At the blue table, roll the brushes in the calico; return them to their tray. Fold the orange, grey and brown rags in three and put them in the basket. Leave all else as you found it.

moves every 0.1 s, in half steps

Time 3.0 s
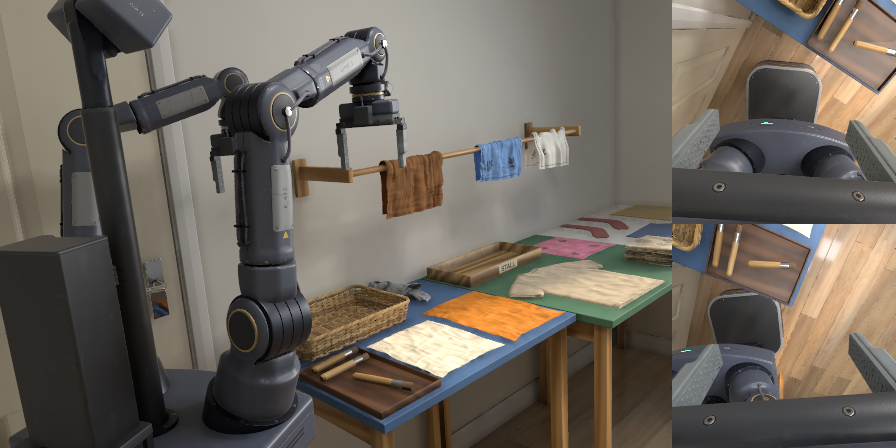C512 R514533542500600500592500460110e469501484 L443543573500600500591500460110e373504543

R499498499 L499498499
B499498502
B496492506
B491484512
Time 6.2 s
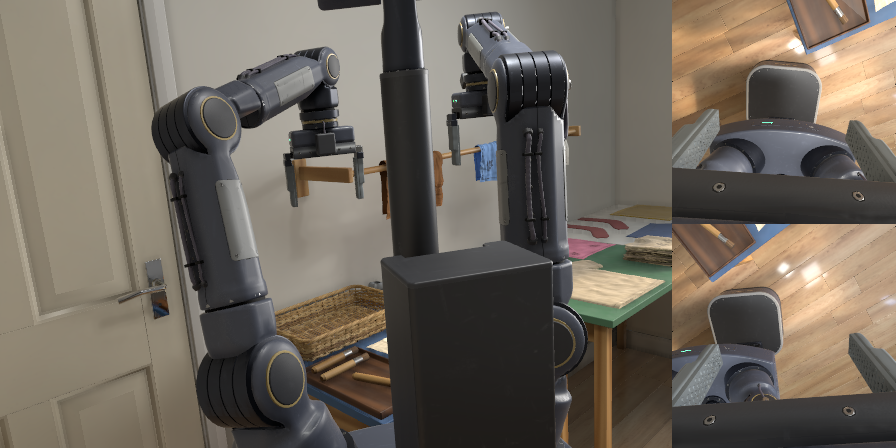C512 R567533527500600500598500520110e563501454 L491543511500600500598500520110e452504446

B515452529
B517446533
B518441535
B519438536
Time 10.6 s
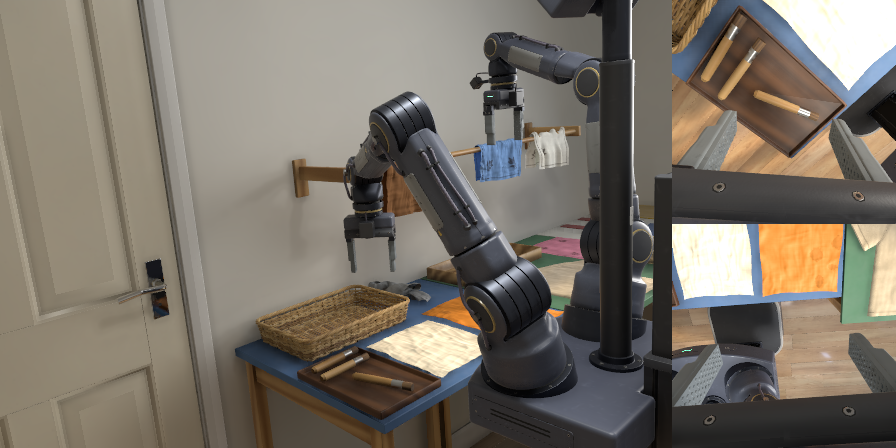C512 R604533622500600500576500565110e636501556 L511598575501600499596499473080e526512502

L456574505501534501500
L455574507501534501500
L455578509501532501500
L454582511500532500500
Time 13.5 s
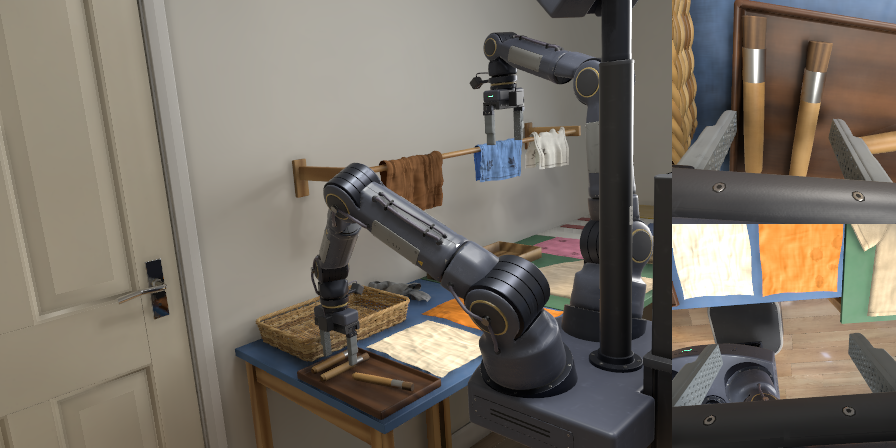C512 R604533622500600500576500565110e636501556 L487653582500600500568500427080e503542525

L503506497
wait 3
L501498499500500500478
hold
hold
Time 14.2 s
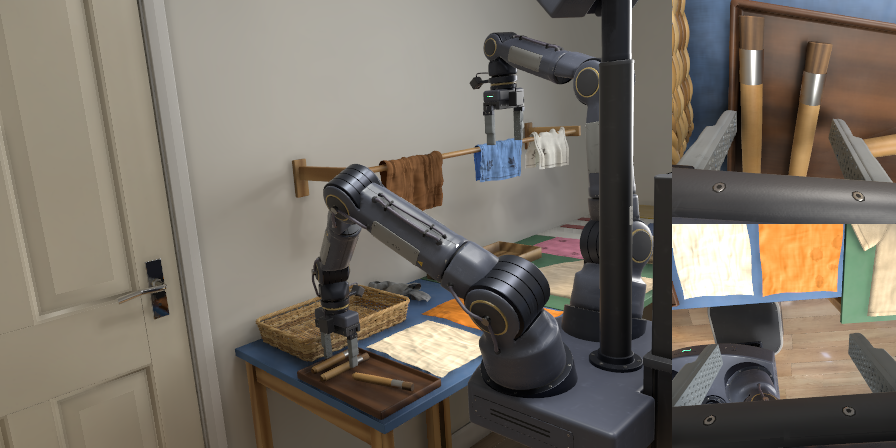C512 R604533622500600500576500565110e636501556 L488654582500600500568500427080e503543525

hold
hold
hold
hold
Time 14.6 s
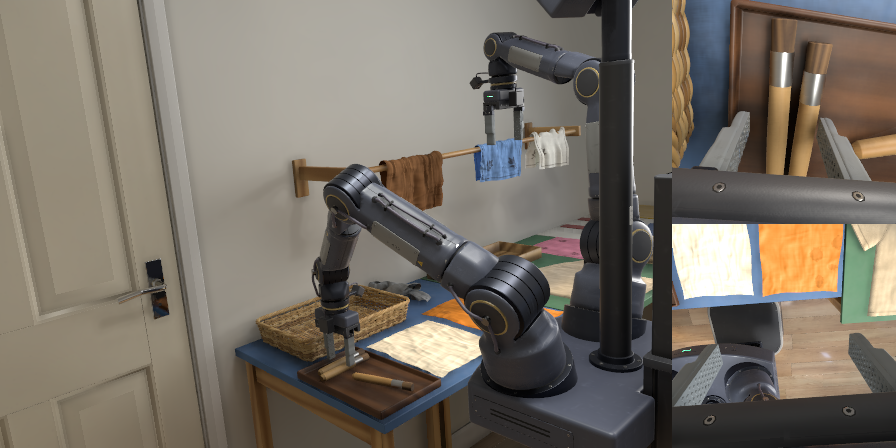C512 R604533622500600500576500565110e636501556 L488654582500600500568500427058e503543525

hold
hold
L501498496
L503498494
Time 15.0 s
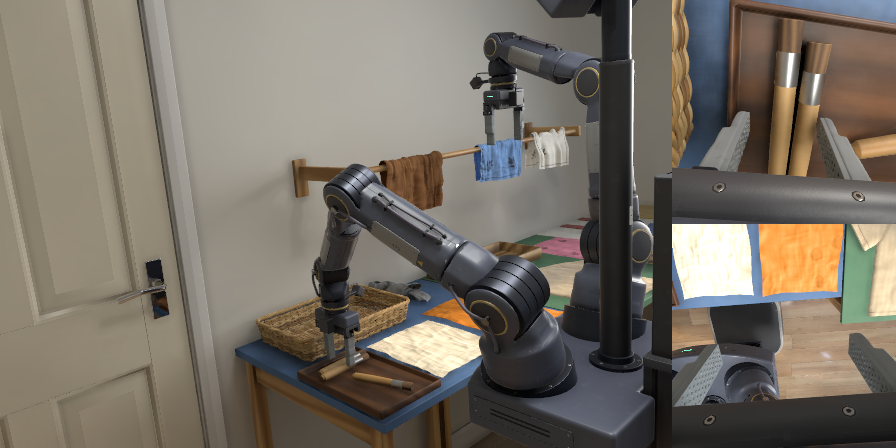C512 R604533622500600500576500565110e636501556 L488653581500600500568500426058e503543525

hold
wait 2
L503502497
L506506494
L507510493
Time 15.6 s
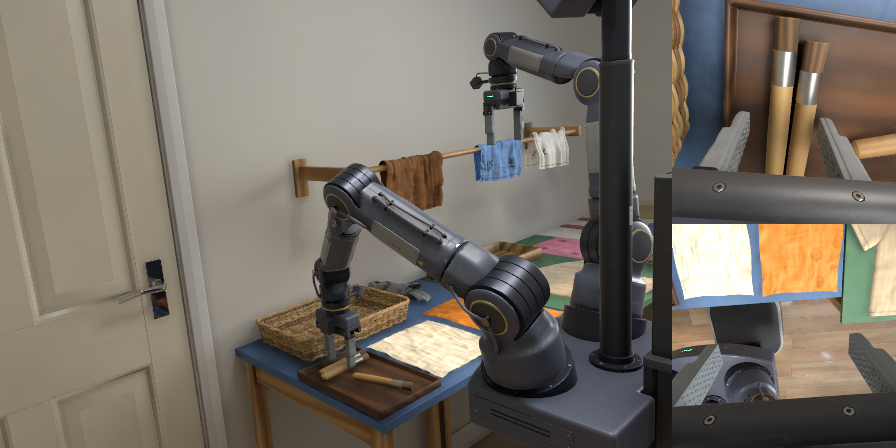C512 R604533622500600500576500565110e636501556 L488654581500600500568500427058e503542525

L507510493
L506508494
L504504496
L503502497
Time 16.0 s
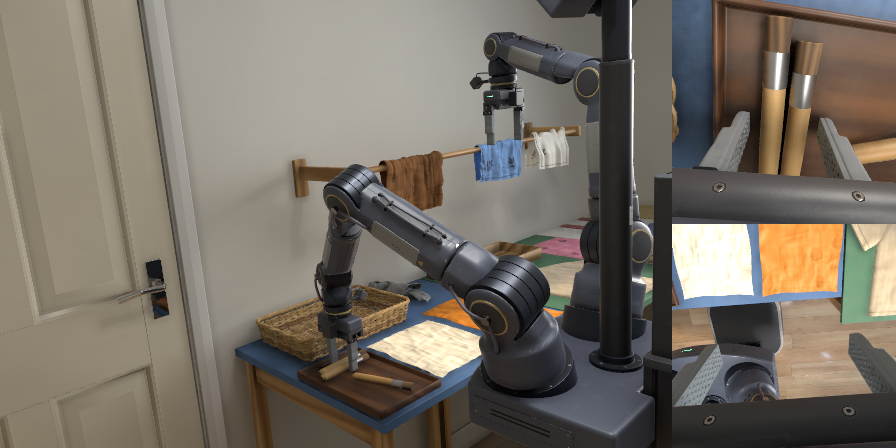C512 R604533622500600500576500565110e636501556 L489656580500600500568500426058e503543525

hold
hold
hold
L501498499500500500497
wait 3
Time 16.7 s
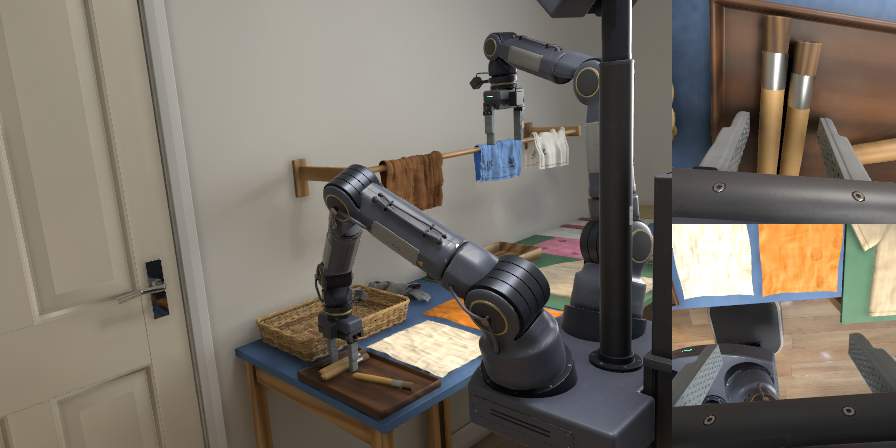C512 R604533622500600500576500565110e636501556 L489656580500600500568500427055e503543525

hold
L500498497500500500497
hold
L501498499500500500497
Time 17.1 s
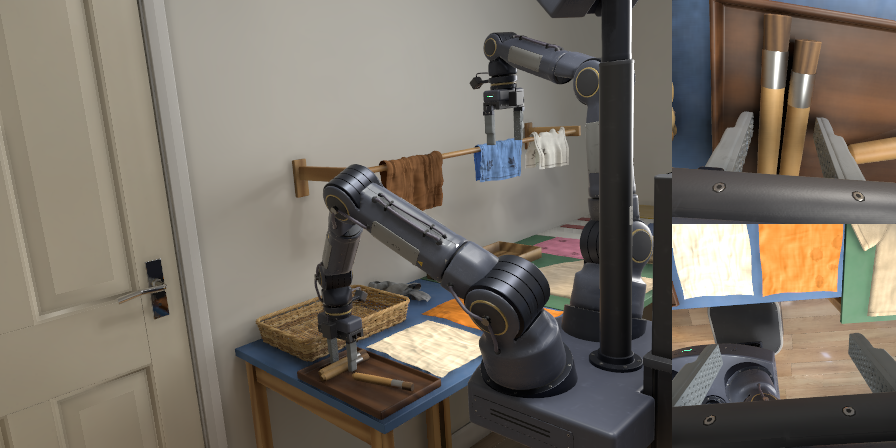C512 R604533622500600500576500565110e636501556 L489656580500600499568500426049e503543525

hold
L501500499500500500497
hold
L500498500501500501497
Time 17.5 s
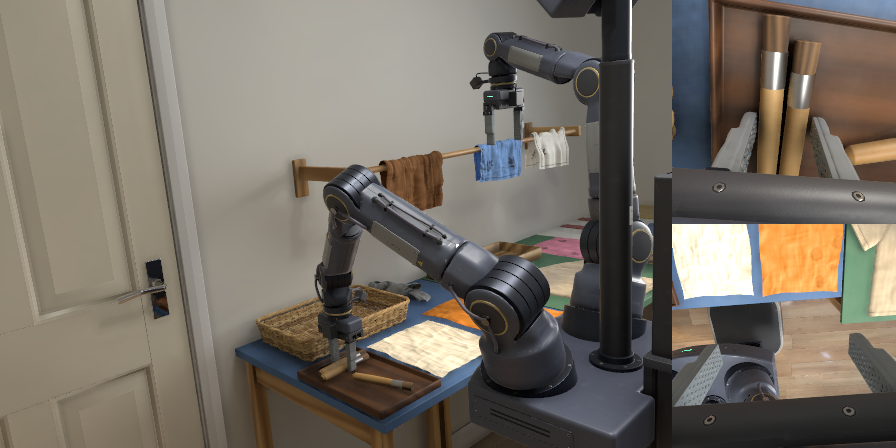C512 R604533622500600500576500565110e636501556 L489656580500600499568499426043e503543525

L500498500
L501498499500500500497
hold
L501498499500500500497
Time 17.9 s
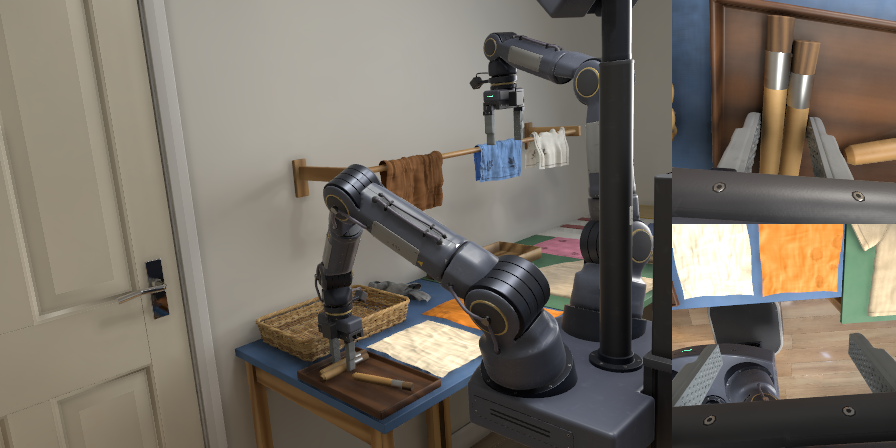C512 R604533622500600500576500565110e636501556 L489656580500600500568500426038e503543525

hold
L501498499500500500497
hold
L501500499500500500497
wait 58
L501488499
L503476497
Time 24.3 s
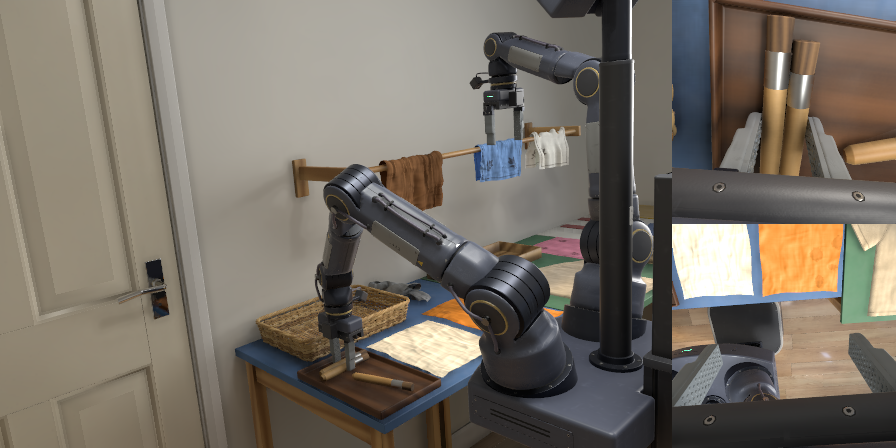C512 R604533622500600500576500565110e636501556 L489656580500600499568500426038e503542525

L504466498
L507464498
L510468501
L520474505
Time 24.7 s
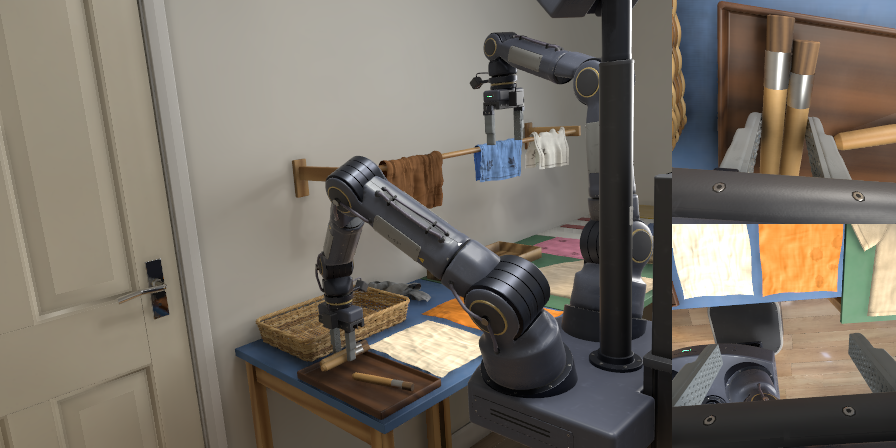C512 R604533622500600500576500565110e636501556 L491649580500600500568500427038e505538523

L546478516500502500500
L573480528
L594482538500504500500
L600486543500504500500
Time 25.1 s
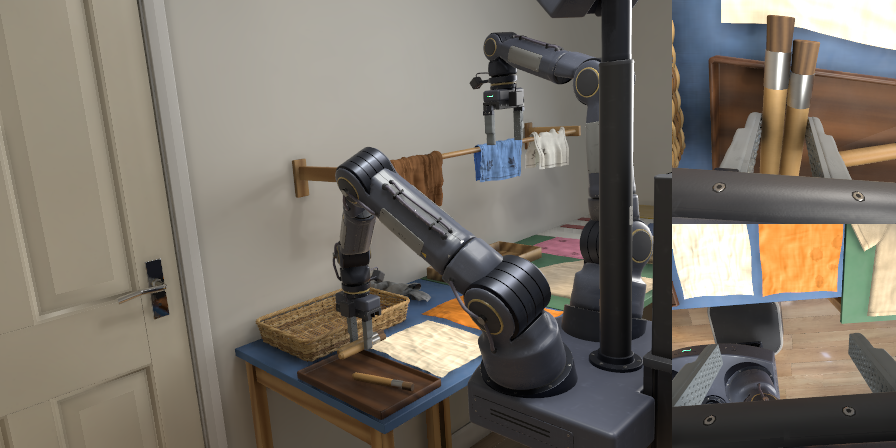C512 R604533622500600500576500565110e636501556 L504645585500600500567500425038e511535527

L600492543500504500500
L597498543500504500500
L597504546501504499500
L600512549501504499500
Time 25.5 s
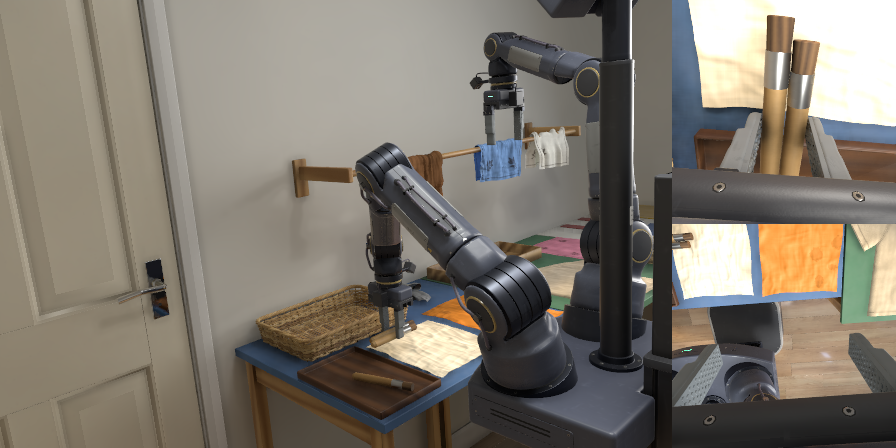C512 R604533622500600500576500565110e636501556 L524645595500600500564500424038e520535536

L599518547
L589520543500502500500
L567522534500502500500
L544522520
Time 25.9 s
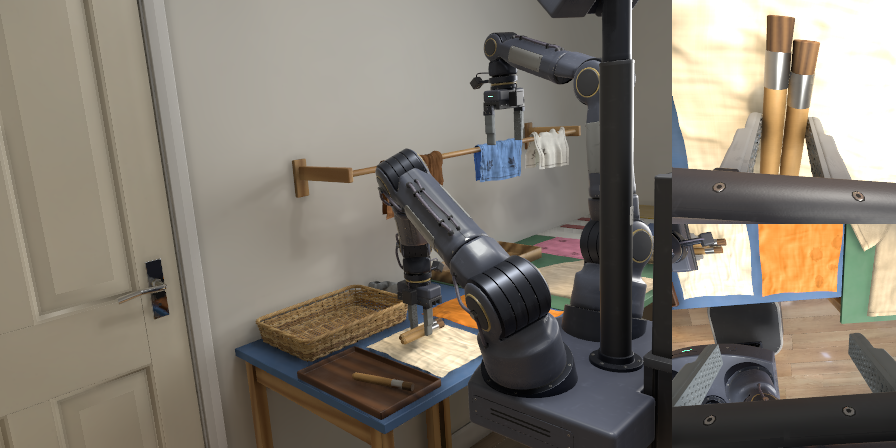C512 R604533622500600500576500565110e636501556 L542649604500600499563499422038e530540546

L519520507
L507518501503502500500
L501520499
L501520499
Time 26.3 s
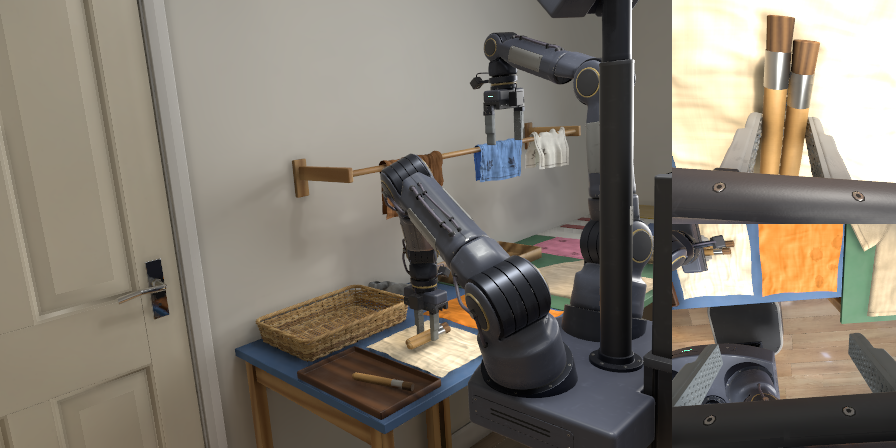C512 R604533622500600500576500565110e636501556 L545654606500600500562500422038e532543549

L500516500
L500510497
L500506497
hold
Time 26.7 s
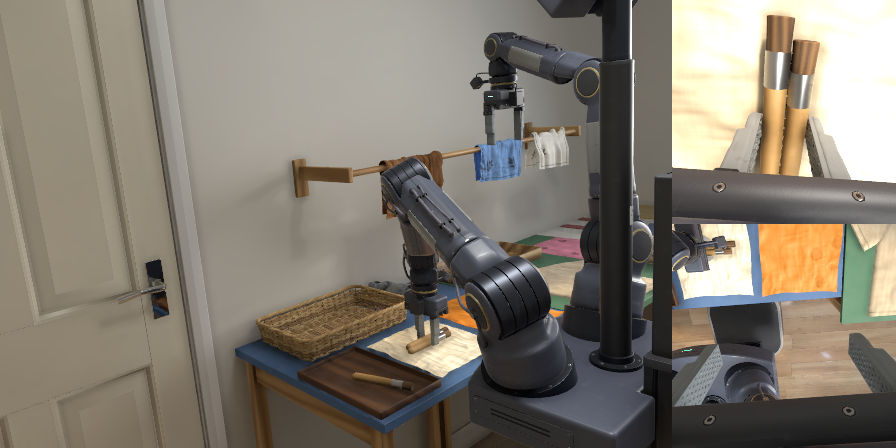C512 R604533622500600500576500565110e636501556 L545657606500600500562500422038e532544550

hold
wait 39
L500500497
hold
hold
